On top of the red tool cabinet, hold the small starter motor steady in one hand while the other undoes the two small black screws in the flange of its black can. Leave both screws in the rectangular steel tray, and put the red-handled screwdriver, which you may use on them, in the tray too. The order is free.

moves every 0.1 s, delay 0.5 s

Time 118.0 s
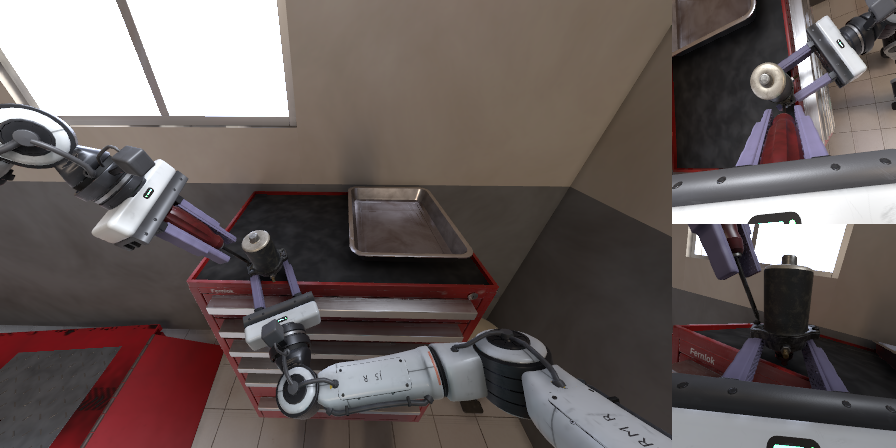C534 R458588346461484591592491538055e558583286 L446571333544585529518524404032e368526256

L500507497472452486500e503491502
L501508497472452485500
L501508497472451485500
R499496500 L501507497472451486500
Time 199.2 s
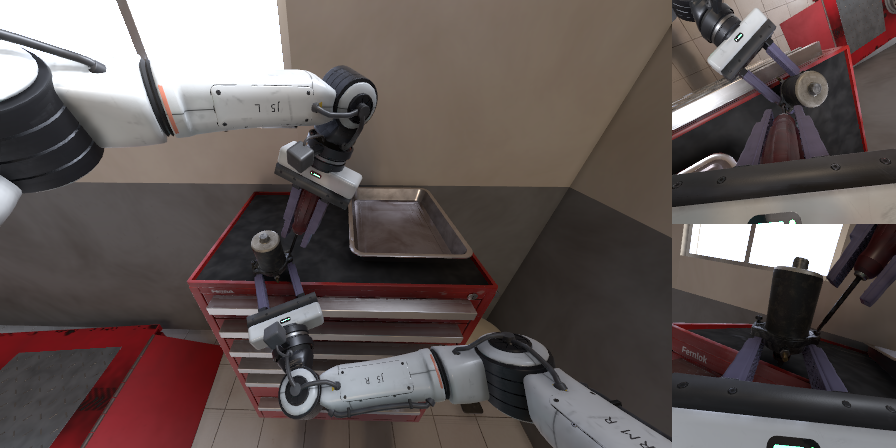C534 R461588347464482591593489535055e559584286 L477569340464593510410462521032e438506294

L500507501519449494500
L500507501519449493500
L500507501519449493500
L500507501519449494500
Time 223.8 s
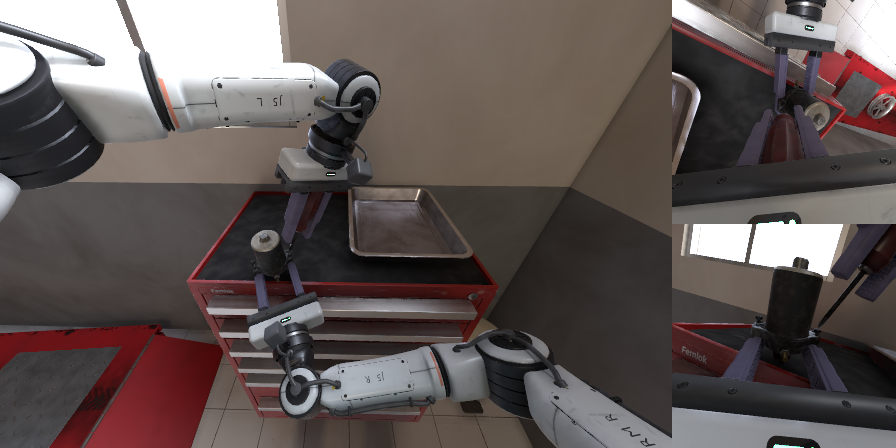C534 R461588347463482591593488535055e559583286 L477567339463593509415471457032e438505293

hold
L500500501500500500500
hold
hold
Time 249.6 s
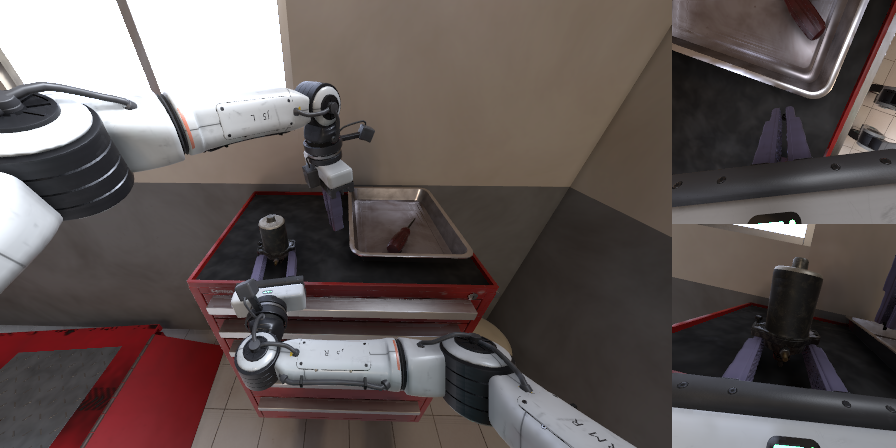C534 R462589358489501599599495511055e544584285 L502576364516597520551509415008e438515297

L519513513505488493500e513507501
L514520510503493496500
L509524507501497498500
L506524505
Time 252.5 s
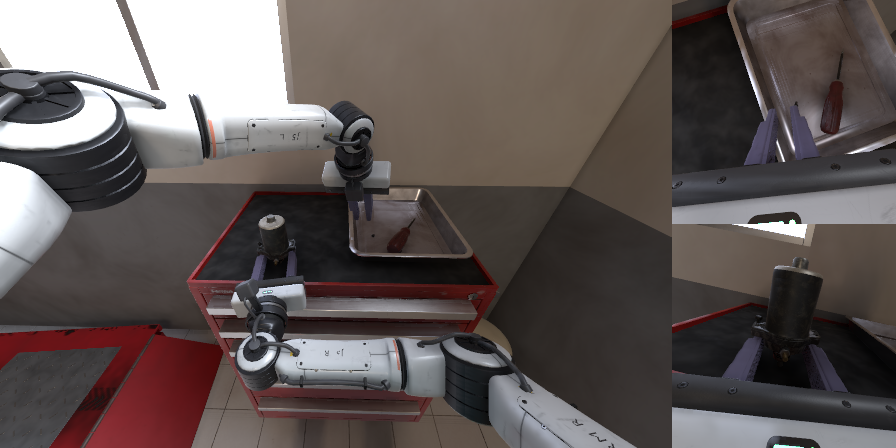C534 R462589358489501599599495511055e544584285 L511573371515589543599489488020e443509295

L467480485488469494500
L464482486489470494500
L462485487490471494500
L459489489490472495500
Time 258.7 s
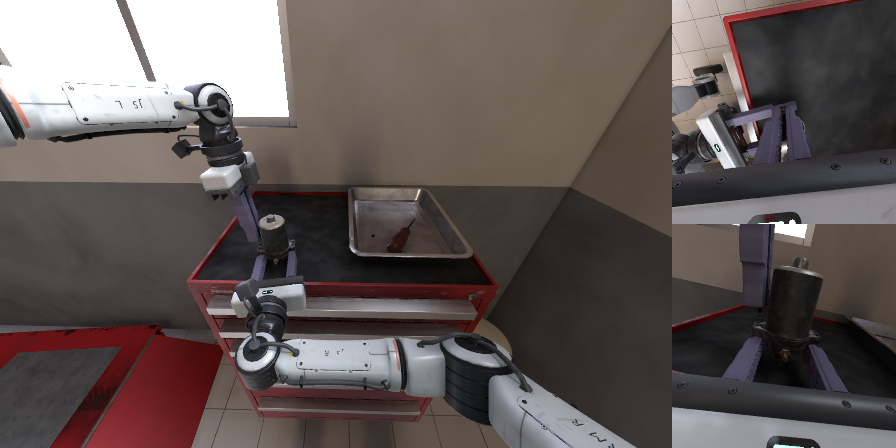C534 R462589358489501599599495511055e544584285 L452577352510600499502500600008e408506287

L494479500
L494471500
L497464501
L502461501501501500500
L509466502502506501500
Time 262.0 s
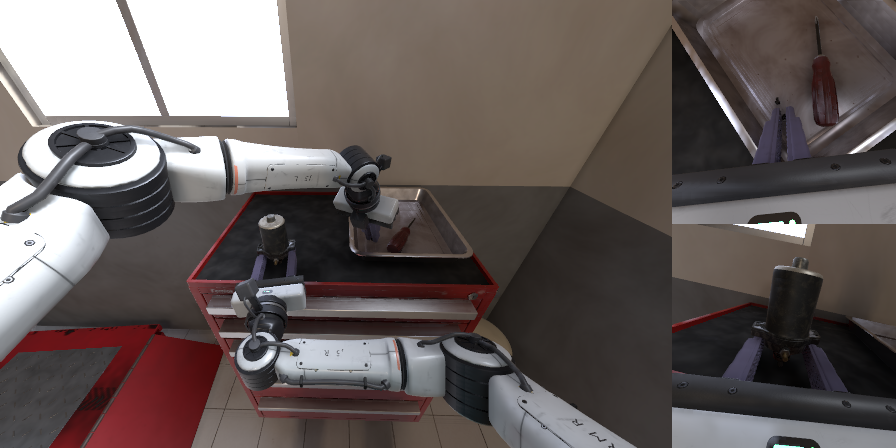C534 R462589358489501599599495511055e544584285 L523592371524587544587500451008e446521298

hold
hold
hold
hold
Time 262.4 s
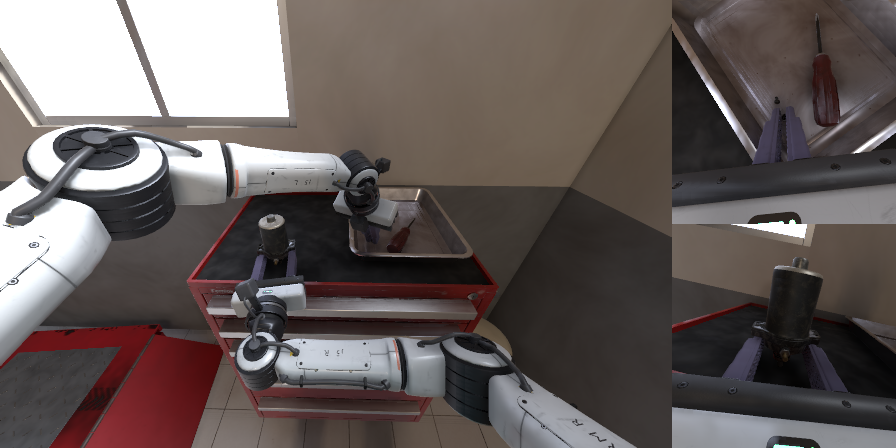C534 R462589358489501599599495511055e544584285 L523593371525586544587500451009e446521299

L500495499
L499489497
R500500499 L498481495
L497474494500500500512e495482495
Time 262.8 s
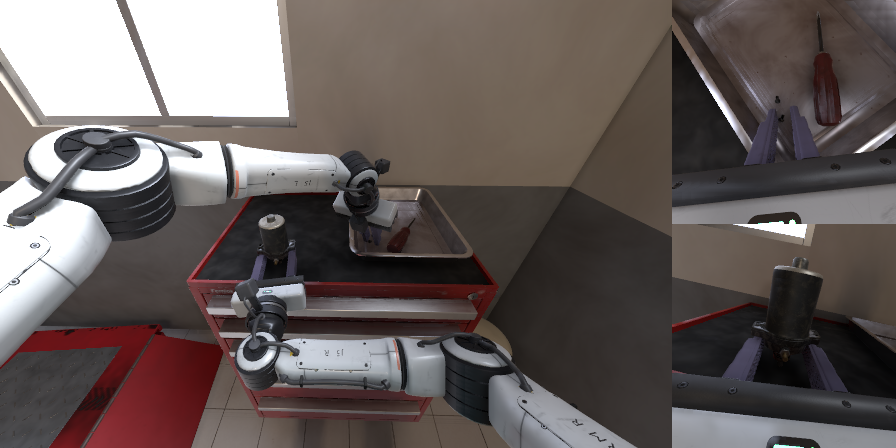C534 R462589358489501599599495511055e544584285 L522594371524587544587500451020e446521299

R500500500 L496468492
R500500500500500501500 L495465489500500500534
R500501500 L494463486
L494463485500500500537
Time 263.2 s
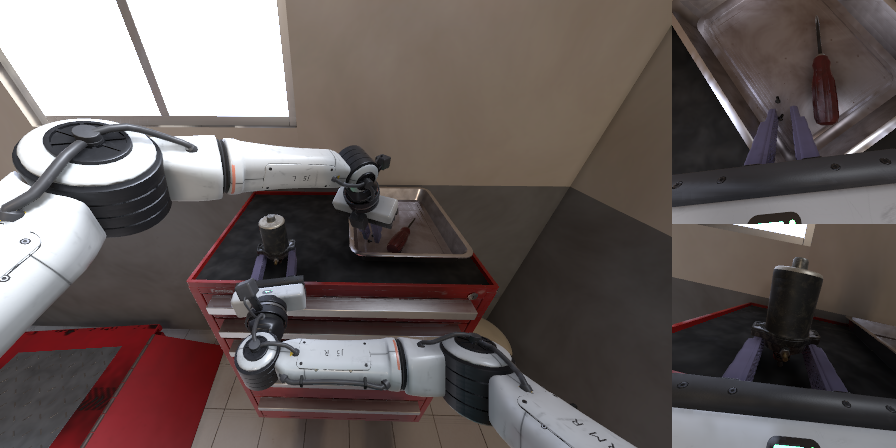C534 R462589358489501599599495511055e544584285 L522589370524587544587500451020e445519298

R500502500 L494464484
L494468486500500500505
R500503499 L496476489
L498485494
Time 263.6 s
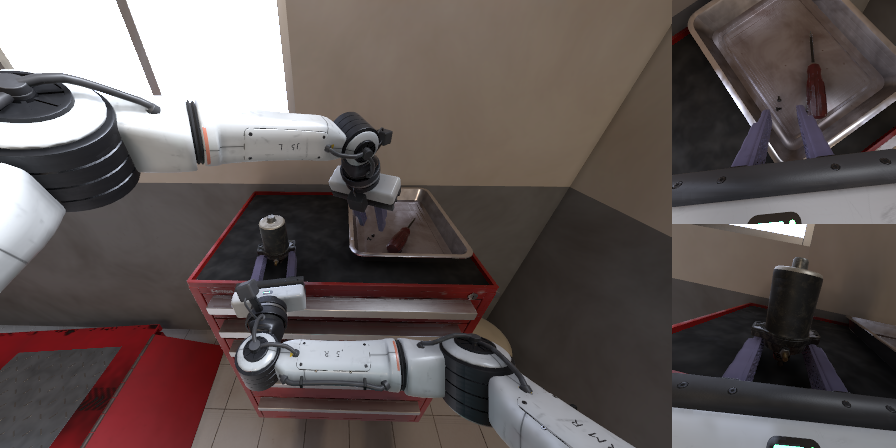C534 R462589358489501599599496511055e544584285 L520574365524586544587500451054e440509295

L499494498
hold
L500500500
hold
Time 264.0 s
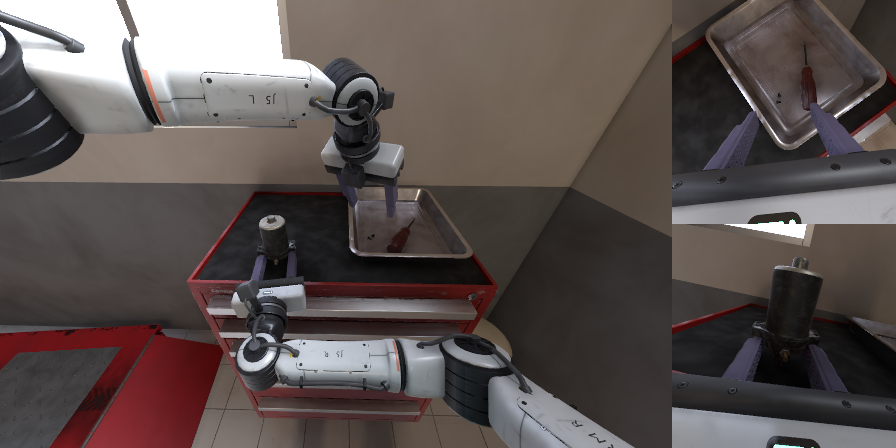C534 R462589358489501599599496511055e544584285 L517560359525586545587500451080e436502291

R500504501499500500513
hold
hold
hold
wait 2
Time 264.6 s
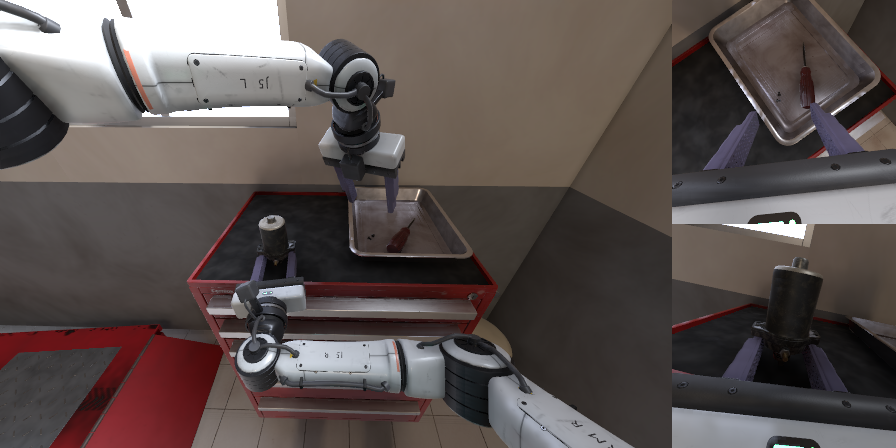C534 R462589358489501599599496511055e544584285 L517559359525586544587500451080e436501291

R500499499
hold
hold
hold
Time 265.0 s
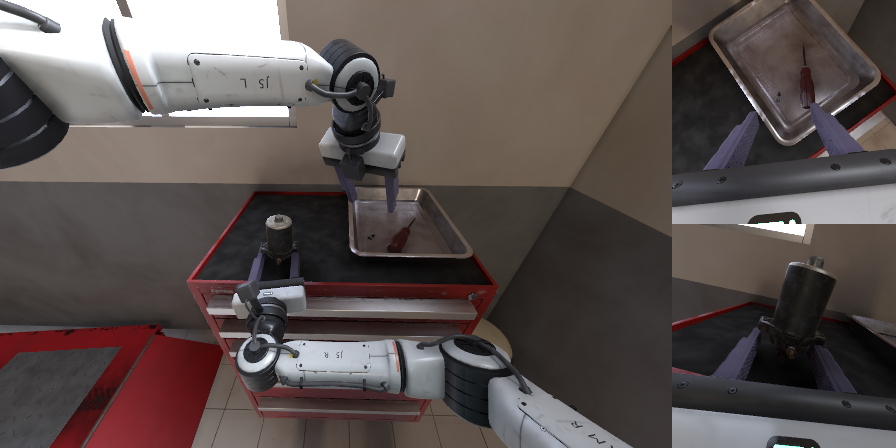C534 R462590358489501599599496511068e544584284 L517559359525586544587500451080e436501291

hold
R500500500500500500497
R500500500500500500496
R500499500500500501500
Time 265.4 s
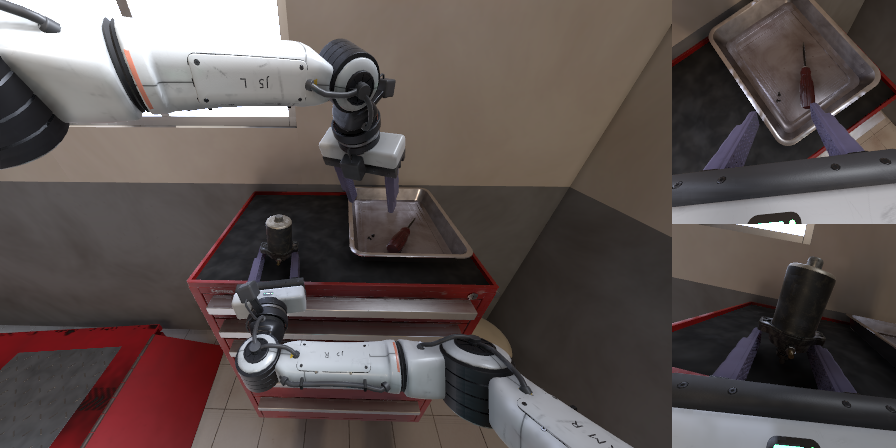C534 R462590358489501599599496511068e544584284 L517559359525586544587500451080e436501291

hold
R501499501501500501500
R501499501501500502500
hold
R500499500500500501500
hold
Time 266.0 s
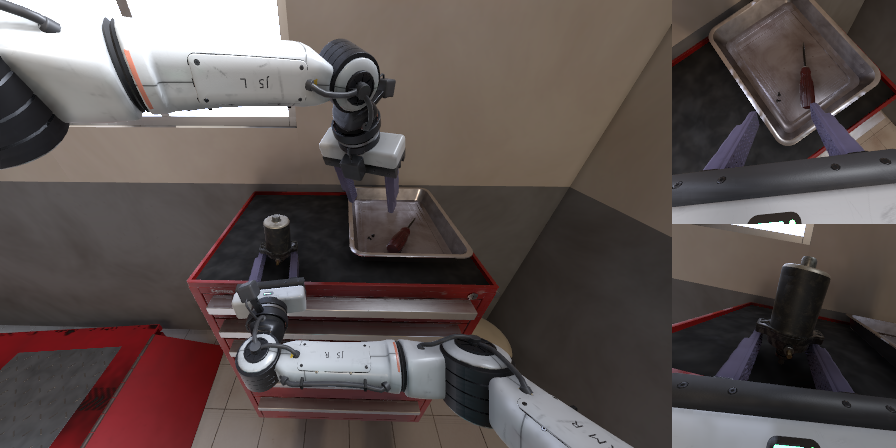C534 R462589358489501599599497511064e545584284 L517559359525586544587500451080e436501291

hold
R500500500500500501497
hold
hold
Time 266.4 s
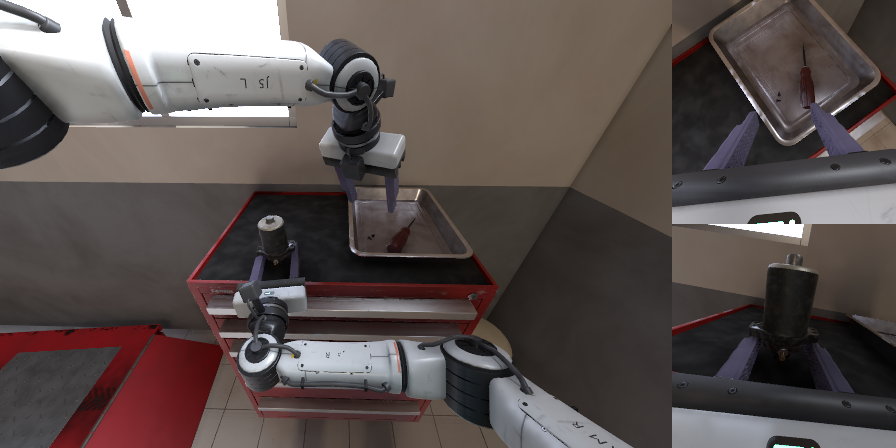C534 R462589358489500599599499511064e545584284 L517559359525586544587500451080e436501291

R500500500500500500496
hold
R500500500500500500497
hold
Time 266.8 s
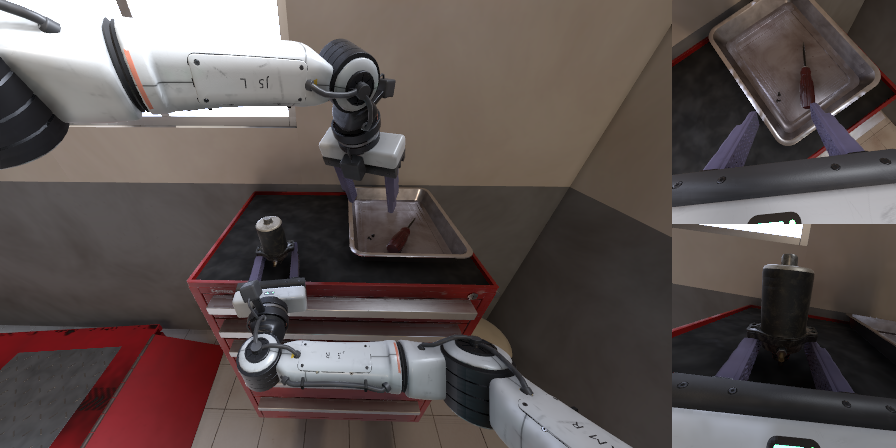C534 R462589358489500599599500511064e545585284 L517559359525586544587500451080e436501291

R500500500500500500497
hold
hold
hold
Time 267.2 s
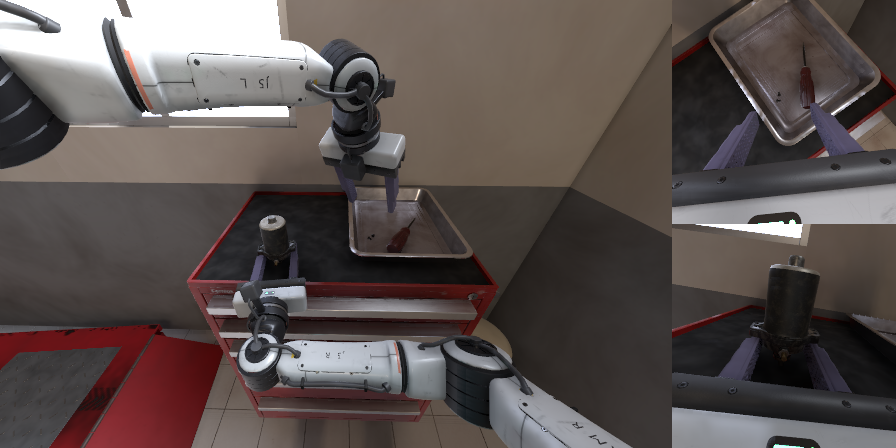C534 R462589358489500599599500511057e545585284 L517559359525586544587500451080e436501291

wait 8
R501500500500500500504
hold
hold
hold
hold
hold
R499500500500500500509
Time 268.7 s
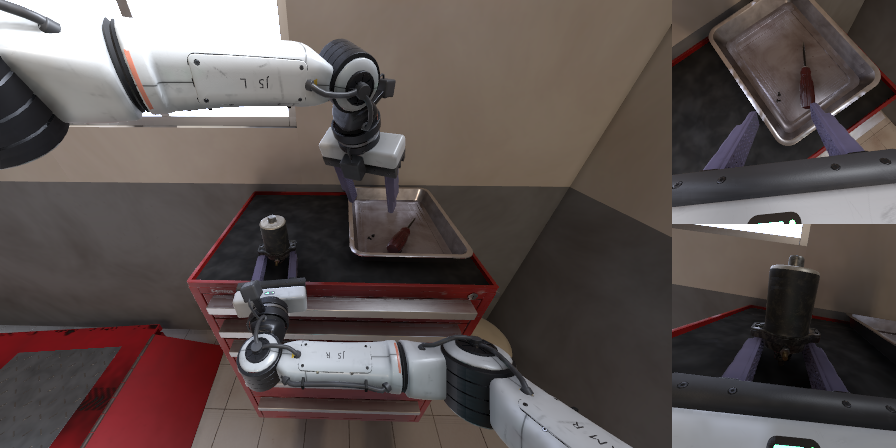C534 R463589358489500599599500511055e545585284 L517559359525586544587500451080e436501291

hold
hold
hold
hold
hold
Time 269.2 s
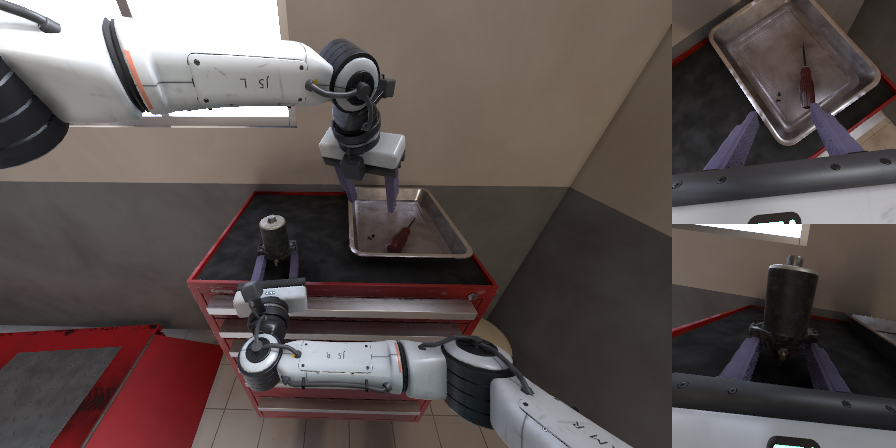C534 R463589358489500599599500511068e545585284 L517559359525586544587500451080e436501291

R500500500500500500540
hold
hold
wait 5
R500500498
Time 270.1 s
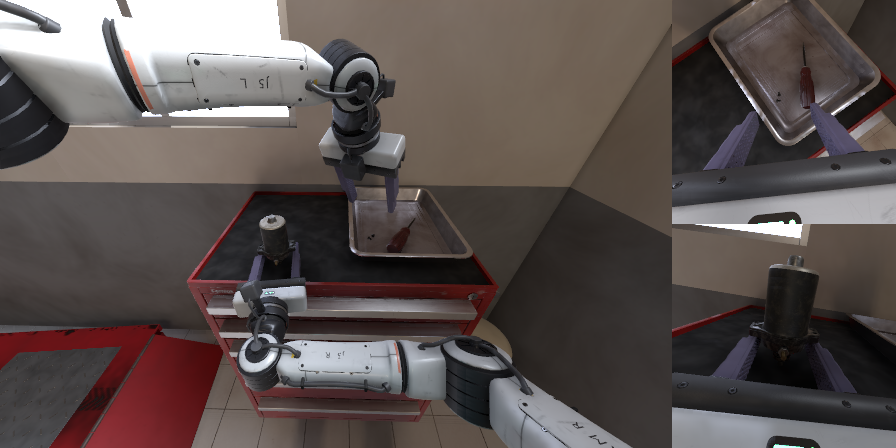C534 R462589358489500599599500511085e545585284 L517559359525586544587500451080e436501291

R501500494
R502500489
R503500483
R502500478e503503498
R503500475
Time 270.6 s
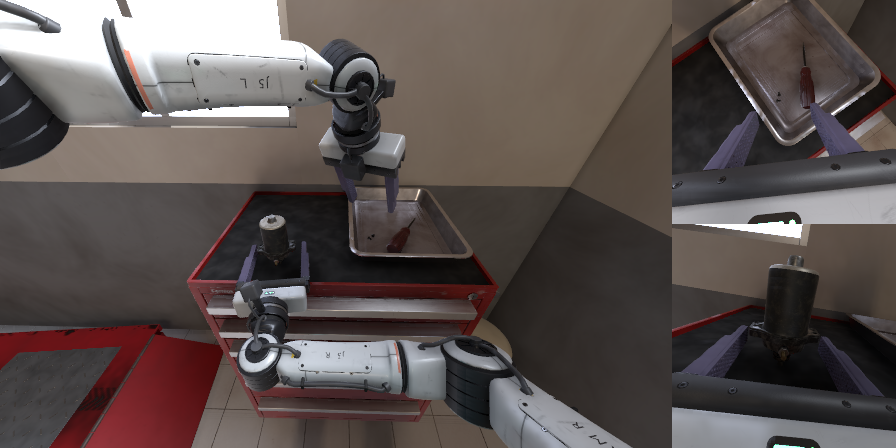C534 R462589358489500599599500511108e545585284 L517559359525586544587500451080e436501291

R503500475
R503500475
R504498475
R507495475
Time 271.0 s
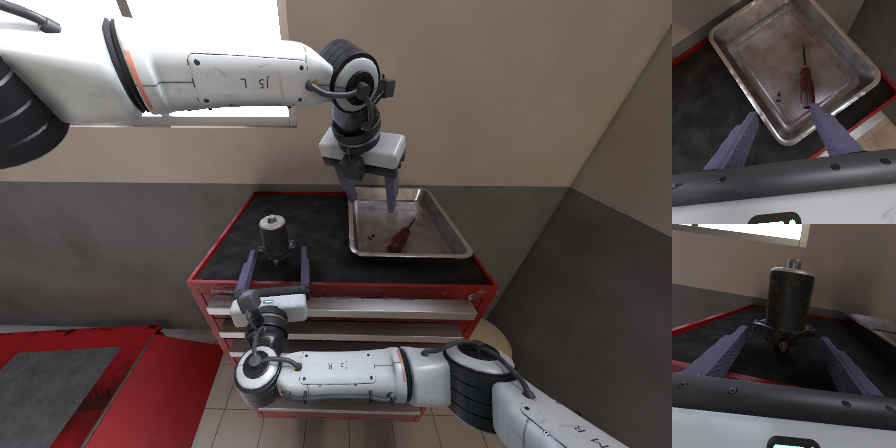C534 R463589351488500599599500512108e546586283 L517559359525586544587500451080e436501291

R510491477
R513488478
R512488482
R508491488
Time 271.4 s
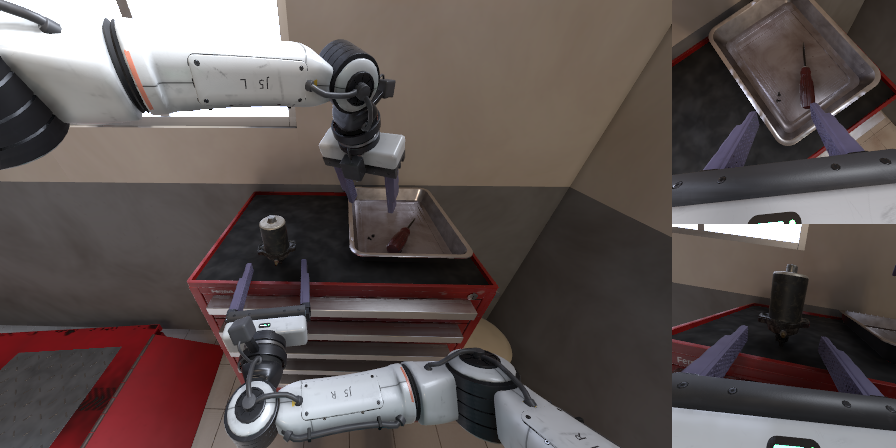C534 R465589339488500599599500512108e547589281 L517559359525586544587500451080e436501291

R504495494
hold
hold
hold
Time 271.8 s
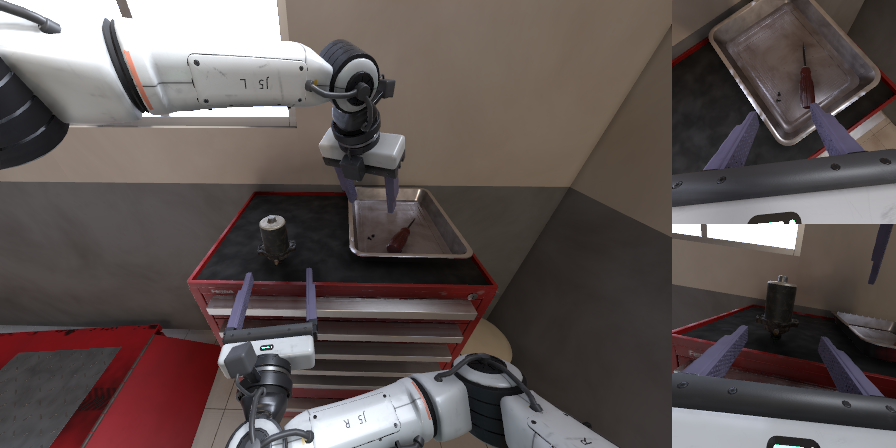C534 R470584330488500599599500512108e550590281 L517559359525586544587500451080e436501291

hold
hold
hold
hold
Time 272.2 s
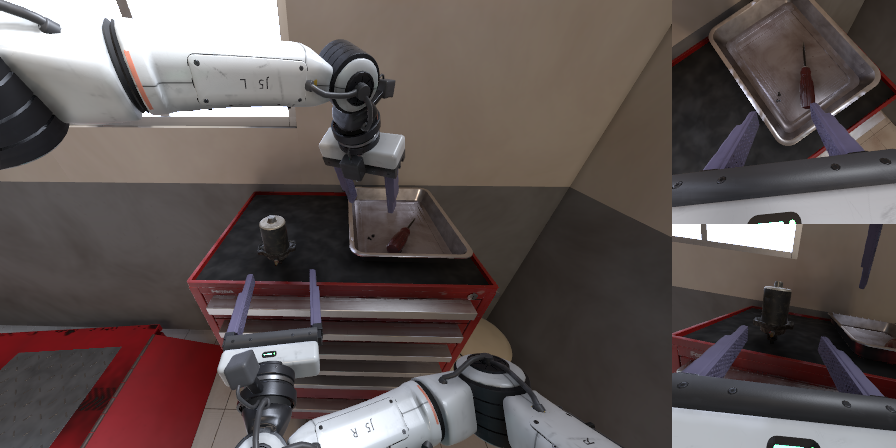C534 R471583328489500599599500511108e551590281 L517559359525586544587500451080e436501291

hold
hold
hold
hold
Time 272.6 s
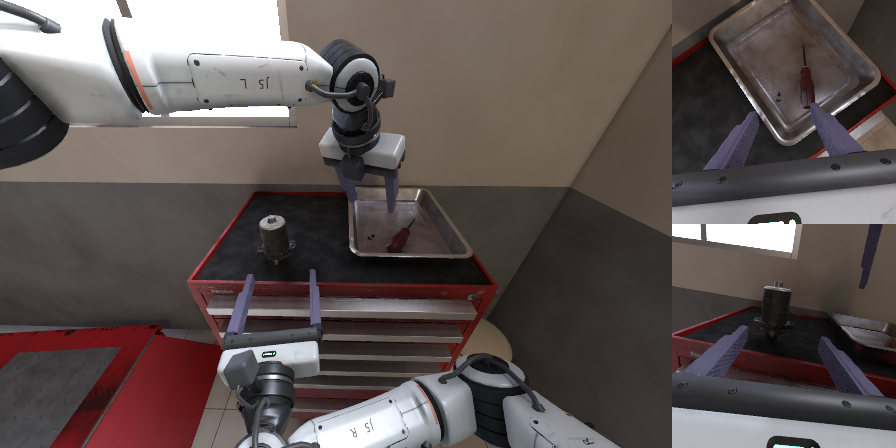C534 R471583328489500599599500511108e551590281 L517559359525586544587500451080e436501291

hold
hold
hold
hold
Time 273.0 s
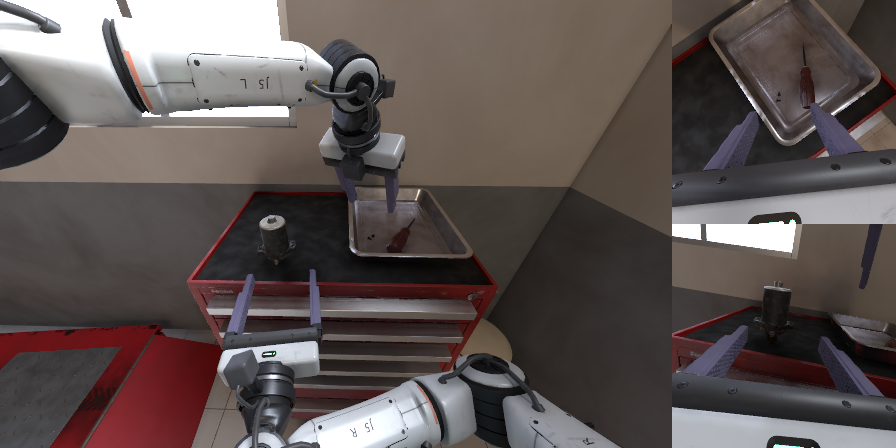C534 R471583328489500599599500511108e551590281 L517559359525586544587500451080e436501291

done
